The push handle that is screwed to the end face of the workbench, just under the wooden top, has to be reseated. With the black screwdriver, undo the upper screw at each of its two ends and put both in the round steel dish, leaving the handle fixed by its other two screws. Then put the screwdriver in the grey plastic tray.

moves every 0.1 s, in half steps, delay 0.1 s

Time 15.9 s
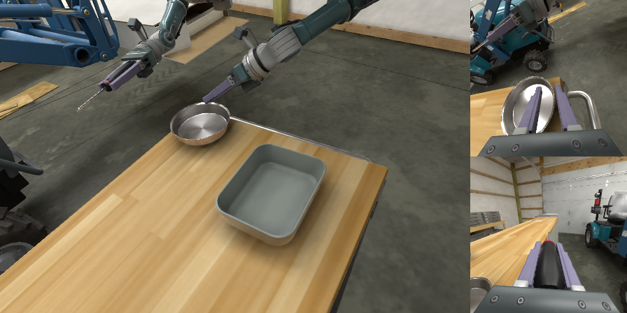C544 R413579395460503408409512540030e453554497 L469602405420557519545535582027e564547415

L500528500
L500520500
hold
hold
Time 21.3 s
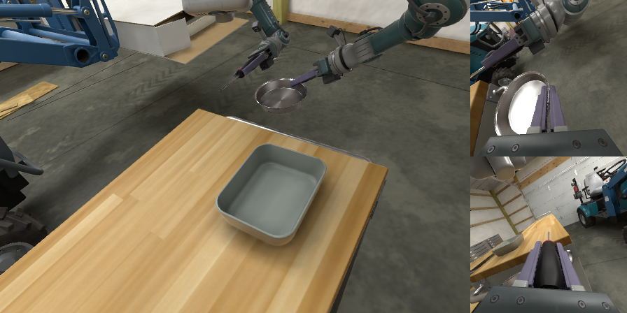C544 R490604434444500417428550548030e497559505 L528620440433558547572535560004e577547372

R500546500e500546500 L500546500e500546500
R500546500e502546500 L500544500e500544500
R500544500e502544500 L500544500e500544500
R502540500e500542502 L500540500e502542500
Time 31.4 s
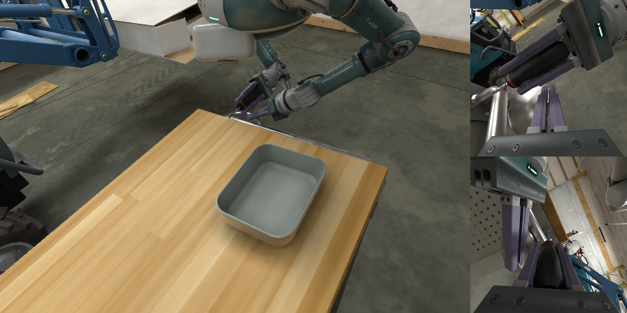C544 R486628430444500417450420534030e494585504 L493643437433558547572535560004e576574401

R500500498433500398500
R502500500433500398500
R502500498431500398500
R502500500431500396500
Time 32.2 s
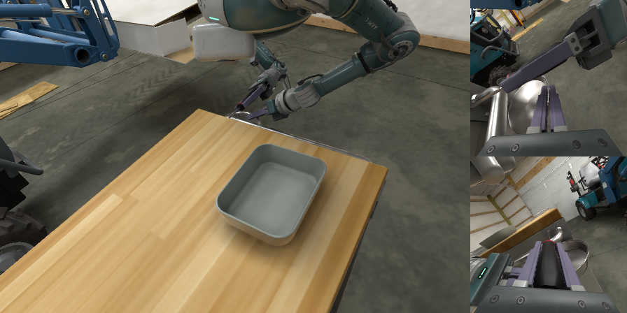C544 R487627430444500417439568542030e488589502 L493643437433558547572535560004e576574401

R500498498433500398500
R500498500431500398500
R500498500431500396500
R500498500433500398500
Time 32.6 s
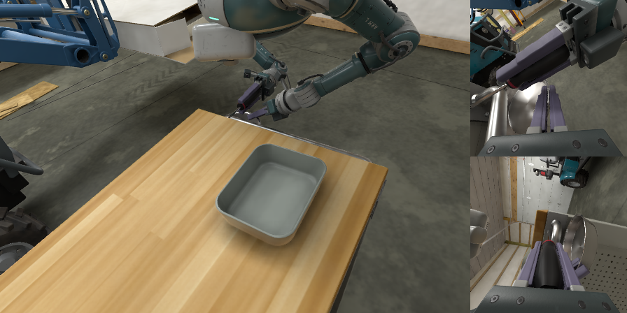C544 R487627430443500418500600500030e485590501 L493643437433558547572535560004e576574401

R498500500433500396500
R498500500431500396500
R498500500431500396500
R500500502433500398500
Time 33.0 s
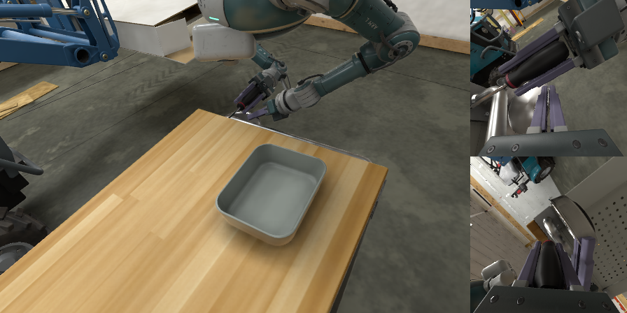C544 R487627430443500418561567458030e483591499 L493643437433558547572535560004e576574401

R500498502431500396500
R498500500431500396500
R498500500433500398500
R498502500433500398500
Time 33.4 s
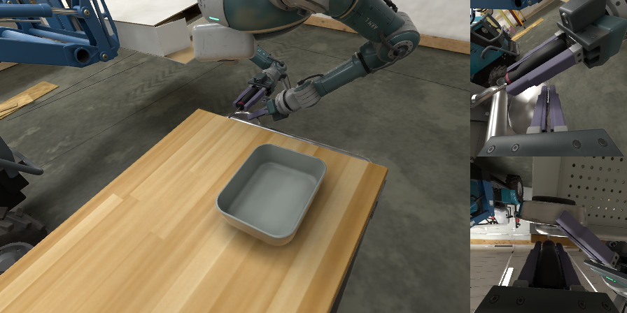C544 R486627430443500417582490444030e481592498 L493643437433558547572535560004e576574401

R500500500436500403500
R495500493456500436500
R491500489485500478500
R493500489522500533500
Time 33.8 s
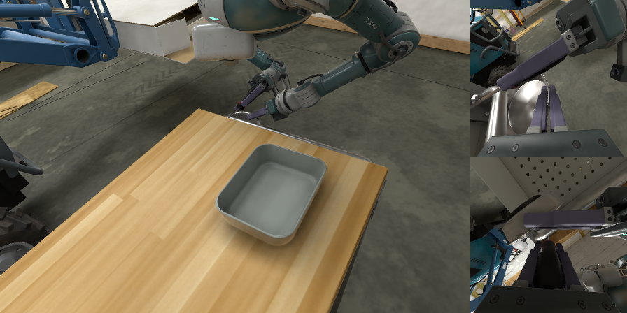C544 R486627430443500418561432458030e480593496 L493643437433558547572535560004e576574401

R495500493551500573500
R497500494566500598500
R497500494569500604500
R497500494571502606500
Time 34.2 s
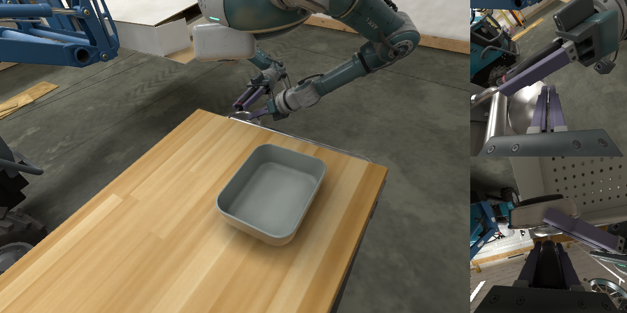C544 R486627429444500417581482445030e480592497 L494643438433558547572535560004e576574401

R497500494571502606500
R497500494569502604500
R495502493569500604500e504498503
R495502493571500604500
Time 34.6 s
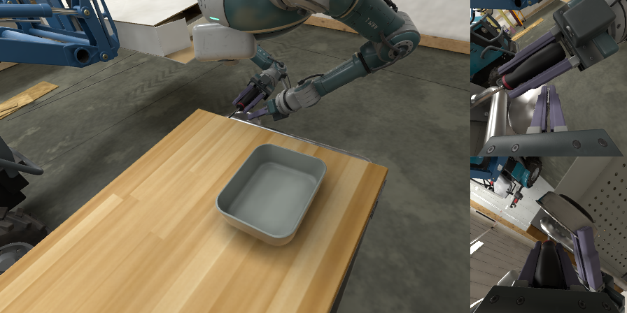C544 R486627429444500417565561455030e482591499 L494643438433558547572535560004e576574401

R495502493571500604500
R495502493569502604500
R495502493569502604500
R495502493571502604500
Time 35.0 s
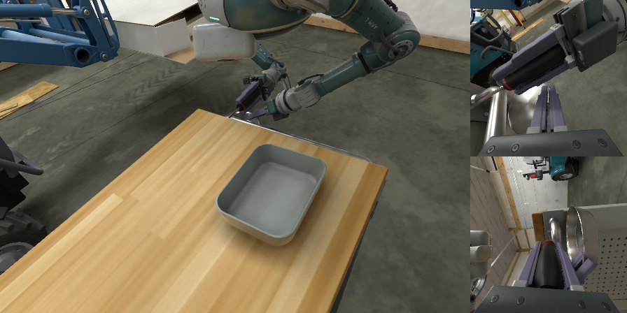C544 R486627429444500417507600495030e484591500 L494643438433558547572535560004e576574401

R495502495571502606500
R493502495571500606500
R493502495569500604500
R493502495571502606500
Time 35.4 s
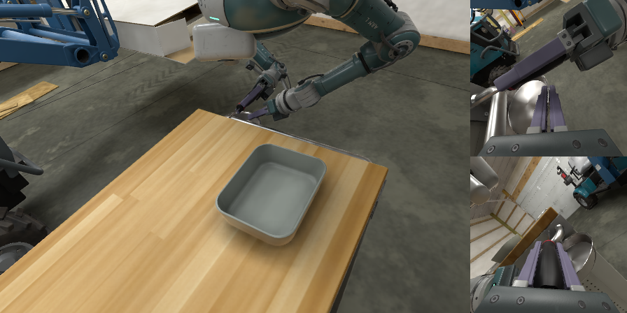C544 R486627429444500417443573538030e486589501 L494643438433558547572535560004e576574401

R495502495571502606500
R493502495571502606500
R493500495571502606500
R493500495569502606500
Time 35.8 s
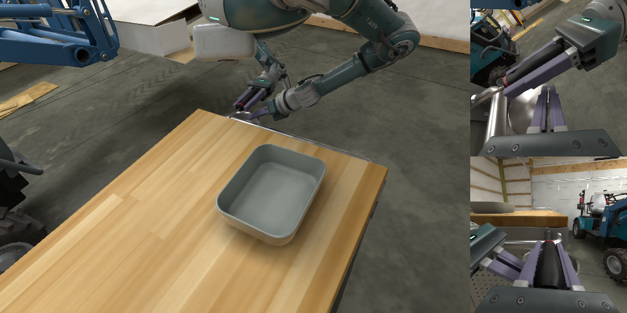C544 R486628429444500417417498556030e489588503 L494643438433558547572535560004e576574401

R493500495569502604500
R493500495571500606500
R493500495571500604500
R495498495571502606500
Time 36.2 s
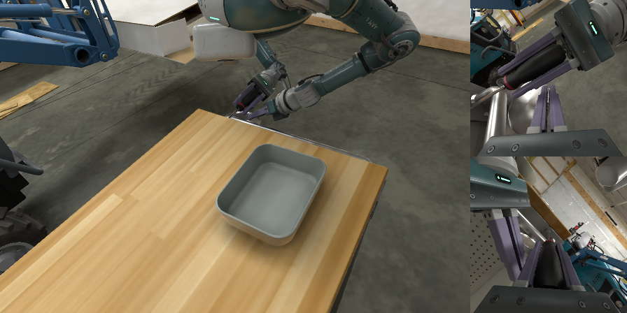C544 R486628429444500417445425537030e492586504 L494643438433558547572535560004e576574401

R495498495571502606500
R495498495569502606500
R495498495569500604500
R495498493569500604500
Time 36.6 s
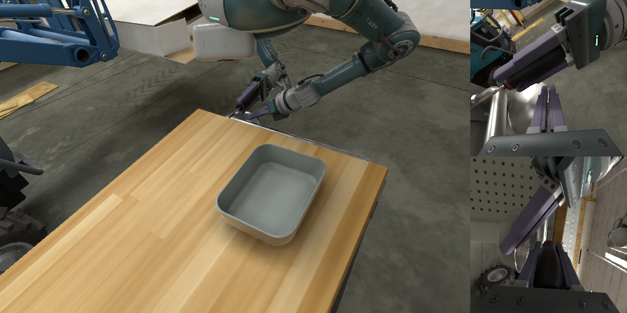C544 R486627429444500417510401493030e496584505 L494643438433558547572535560004e576574401

R495498493566500598500
R495500493544502566500
R495500493520502531500
hold
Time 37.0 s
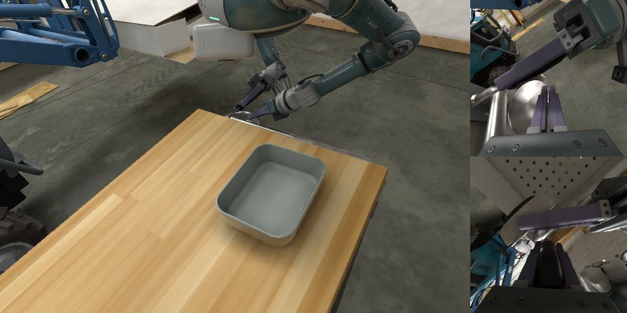C544 R486627429444500417557427461030e500582505 L494643438433558547572535560004e576574401

hold
R500500502
R503500506497500496500
R503502508475500462500
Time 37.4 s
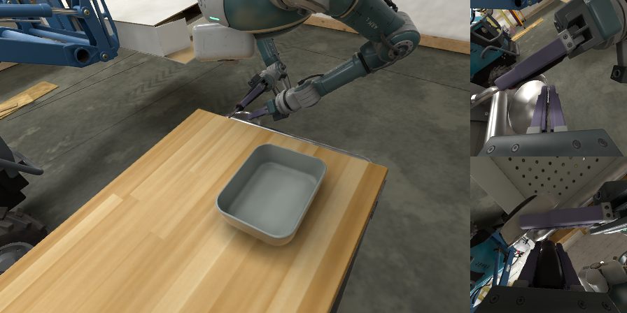C544 R486627430443500418558429460030e501582505 L493643437433558547572535560004e576574401

R503502504451500425500
R500502500436500403500
R500500500433500400500
R500502500433500398500
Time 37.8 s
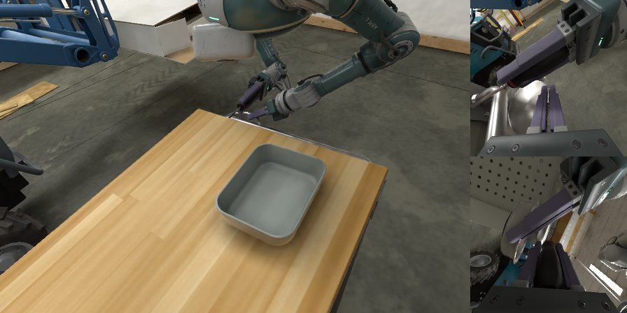C544 R486627430443500418515402490030e498583505 L493643437433558547572535560004e576574401

R500502500433500398500
R500502500431500396500
R502500500431500396500
R502500498431500396500
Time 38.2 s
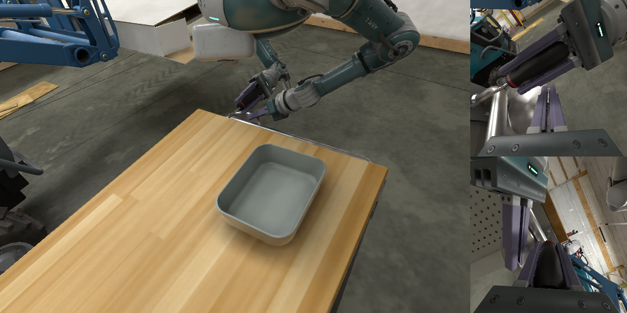C544 R486628430443500418450420534030e494585504 L493643437433558547572535560004e576574401

R500500498433500398500
R500500498433500398500
R500500500431500398500
R502498500433500398500
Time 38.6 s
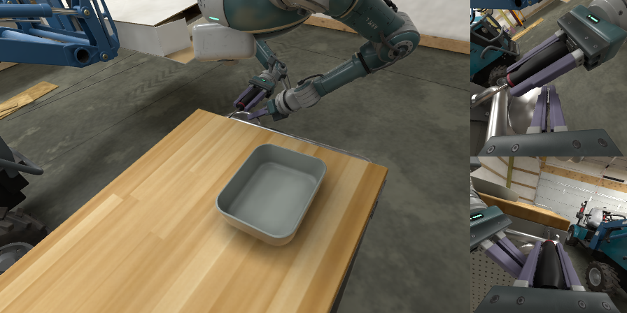C544 R487628430444500417418491556030e490587503 L493643437433558547572535560004e576574401

R502498498431500396500
R500498498433500396500
R500500500433500398500
R500498500431502398500
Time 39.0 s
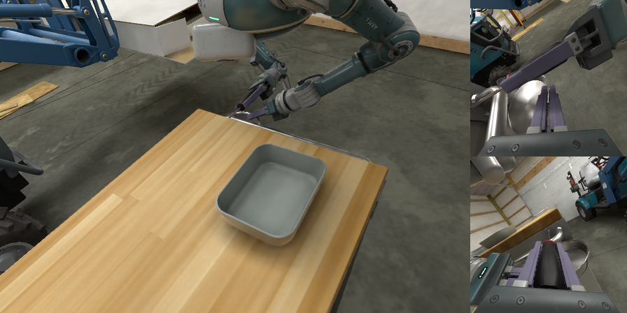C544 R487627430444500417439567542030e488589502 L493643437433558547572535560004e576574401

R500498500431502398500
R500498500433500396500
R500498500431498396500
R500498500433500398500
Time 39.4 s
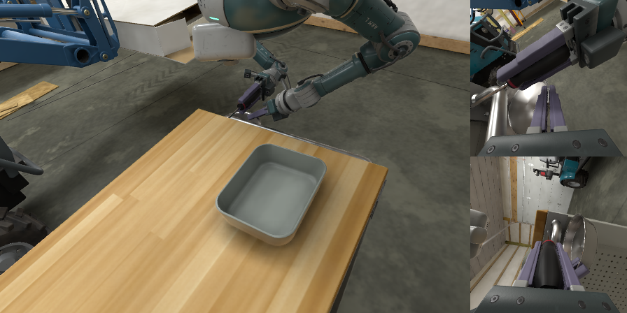C544 R487627430444500417501600500030e485590500 L493643437433558547572535560004e576574401

R500500500433500398500
R498500500433500396500
R498500502433500396500
R498498500433500398500
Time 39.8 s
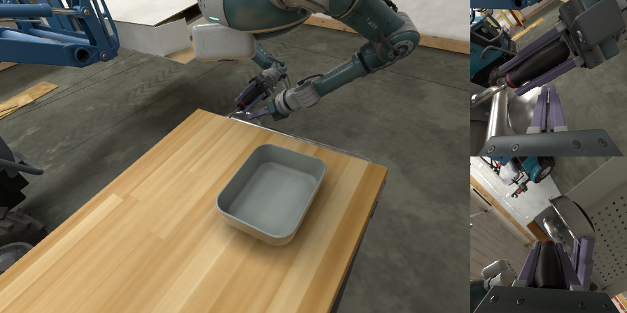C544 R487627430443500417561567458030e483591499 L493643437433558547572535560004e576574401

R500498500431500398500
R498500500431500398500
R500502502431500396500
R498502502433500396500
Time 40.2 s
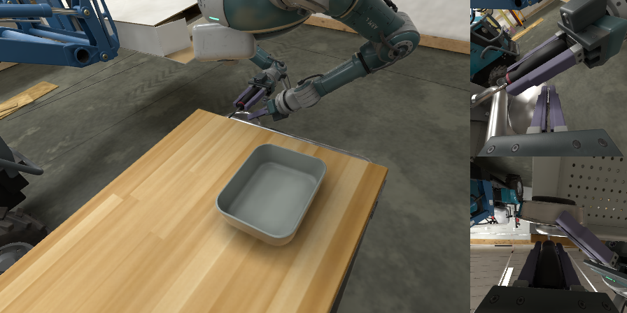C544 R487627430444500417582491444030e481592498 L493643437433558547572535560004e576574401

R498500500436500403500
R495500493458500436500
R492500487485500478500
R493500489522500533500
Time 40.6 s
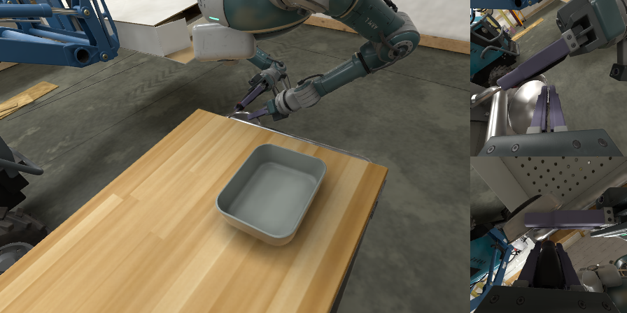C544 R486627430443500418561433458030e480593496 L493643437433558547572535560004e576574401

R495500493549500573500
R495500493566500598500
R497500494569502602500
R497500494571502604500e504498503
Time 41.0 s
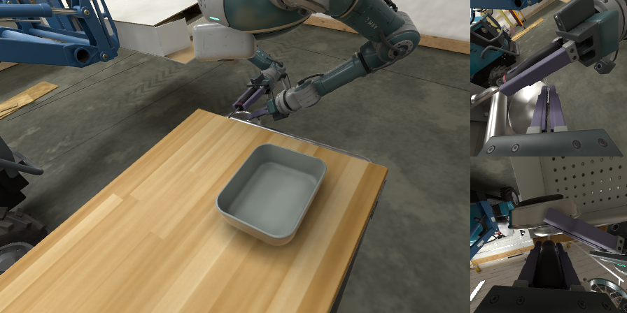C544 R486627429444500417582482445030e480592497 L494643438433558547572535560004e576574401

R497500494571502606500
R495502493571500604500
R495502493569500604500
R497502494571500606500
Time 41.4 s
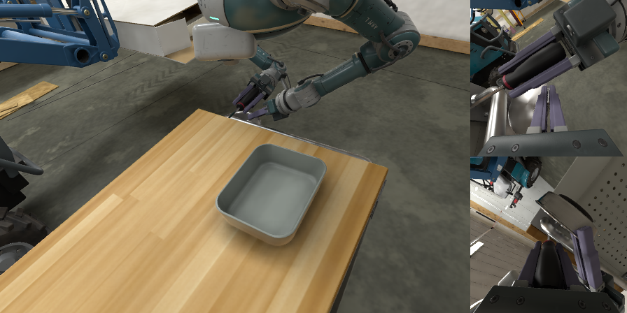C544 R486627429444500417566561455030e481592498 L494643438433558547572535560004e576574401

R497502494571502606500
R497502494571502604500
R495502493571502604500
R495502495571500606500
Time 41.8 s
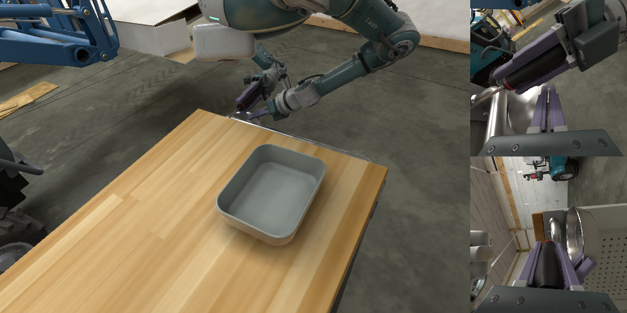C544 R487627429444500417506600496030e484591499 L494643437433558547572535560004e576574401

R495502495569500604500
R495502495569502604500
R495502495569502604500
R495502495571502606500
